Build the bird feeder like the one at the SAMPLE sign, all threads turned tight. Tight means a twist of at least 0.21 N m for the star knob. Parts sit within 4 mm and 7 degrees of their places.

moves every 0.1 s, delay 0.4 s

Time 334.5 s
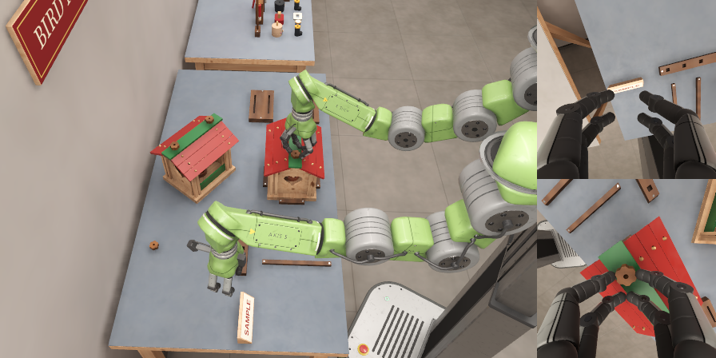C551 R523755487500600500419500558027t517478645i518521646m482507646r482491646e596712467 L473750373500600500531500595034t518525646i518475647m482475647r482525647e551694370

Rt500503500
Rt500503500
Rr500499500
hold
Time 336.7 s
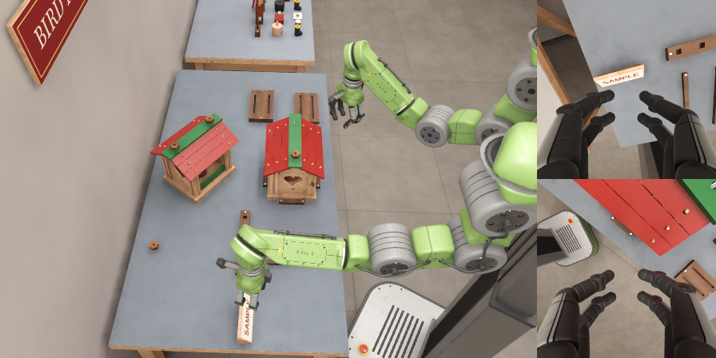C551 R566754524499600500440500580032t518476646i518524646m482524647r482476646e622719478 L488771373500600500531500595034t518525646i518475647m482475647r482525647e566708369

R537509531501506499500
R526506521501504499500
R515502512
R507501504
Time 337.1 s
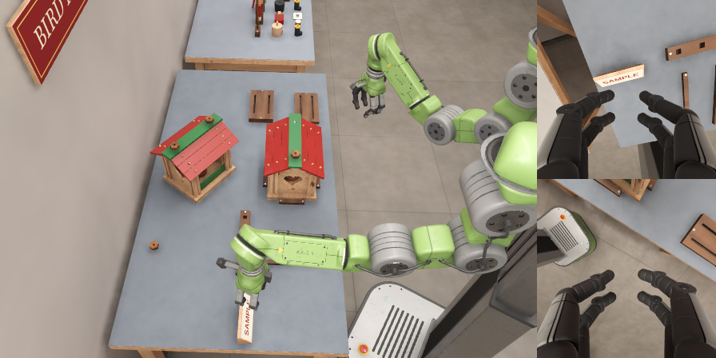C551 R588759542499600500452500588032t518476646i518524646m482524647r482476646e631723483 L489771373500600500531500595034t518525646i518475647m482475647r482525647e566708369

hold
hold
hold
R501499500
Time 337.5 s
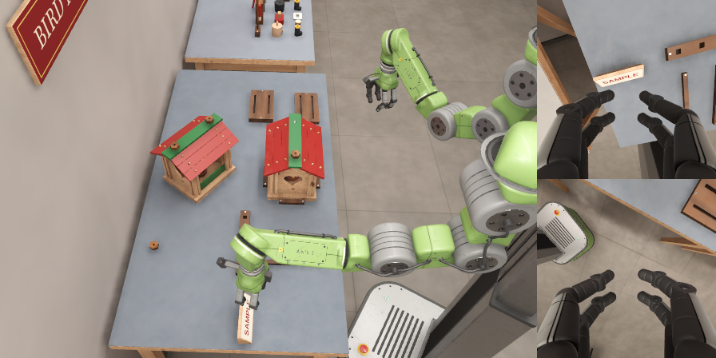C551 R600762552500600500458500591032t518476646i518524646m482524647r482476646e635724488 L489771373500600500531500595034t518525646i518475647m482475647r482525647e566708369

R501499500
R500500500 L500500499
hold
Re503483495
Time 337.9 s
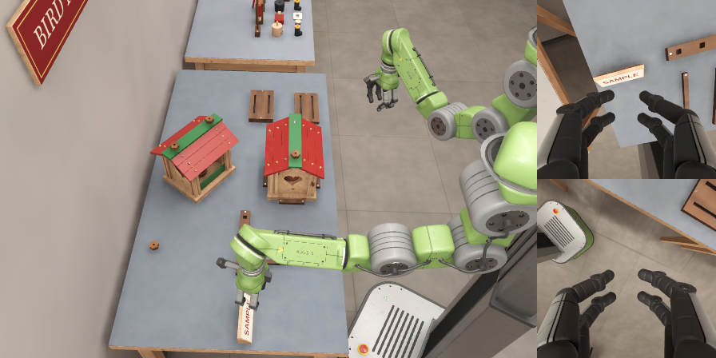C551 R600762552500600500458500591032t518476646i518524646m482524647r482476646e635724488 L489771373500600500531500595034t518525646i518475647m482475647r482525647e566708369

Re503484495
Re503484495
R501499499
hold
hold
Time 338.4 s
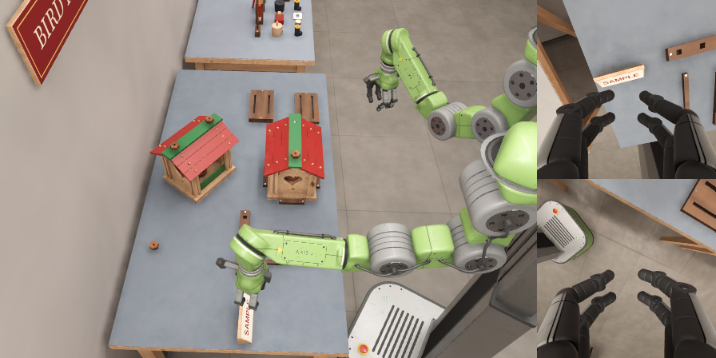C551 R600762553500600500458500591032t518476646i518524646m482524647r482476646e635724488 L488771373500600500531500595034t518525646i518475647m482475647r482525647e566708369

L501499499 B506499500
B517496500
B528493500
B537491500
B544489500
B546489500
B544489501
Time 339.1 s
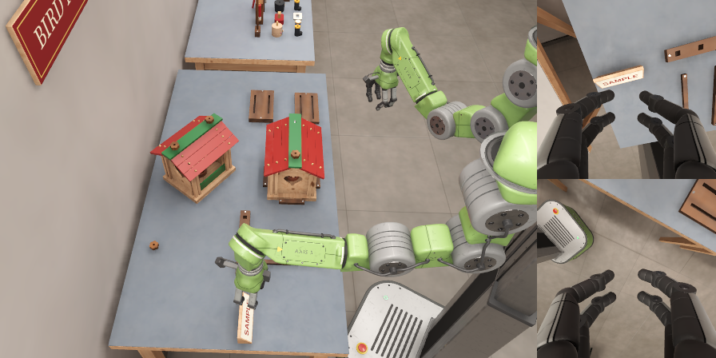C551 R599761554500600501458499591032t518476646i518524646m482524647r482476646e632724490 L487771374499600500531500595034t518525646i518475647m482475647r482525647e563708372

B538491501
B530493500
B519496500
B508498500
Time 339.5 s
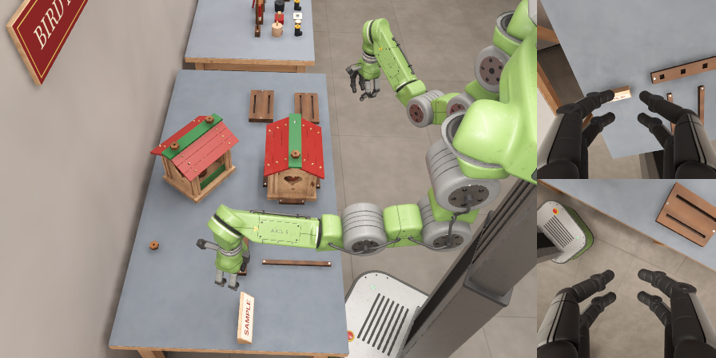C551 R585762568500600500458500591032t518476646i518524646m482524647r482476646e619724503 L473771388500600500531500595034t518525646i518475647m482475647r482525647e550708385

B506500500
B512500500
B523501500
B532501500
